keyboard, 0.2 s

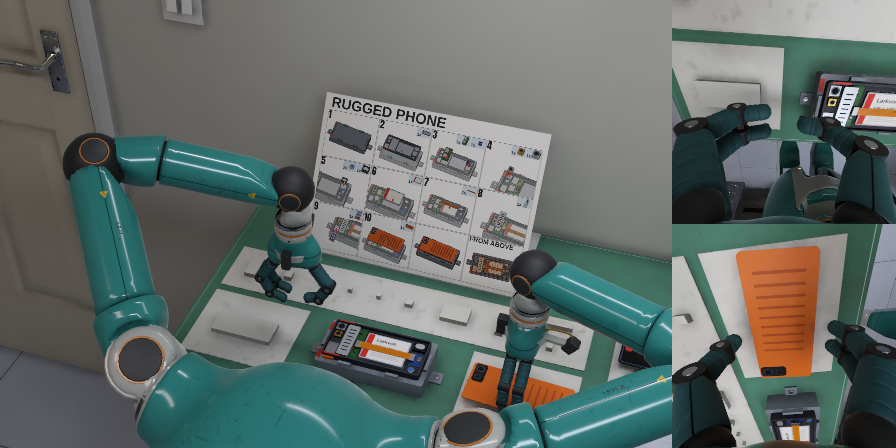R 268 1289 1138, -1 100 0, -39 -1 -92, 95, tips 0 -57 146, 12 55 147, -12 55 146. L -92 1236 1282, -1 100 0, 94 1 -34, 25, tips 0 22 129, 12 -20 130, -12 -20 131. Base. Camera 1331, -1 64 77, 100 2 0

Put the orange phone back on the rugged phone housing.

L> a1 w2
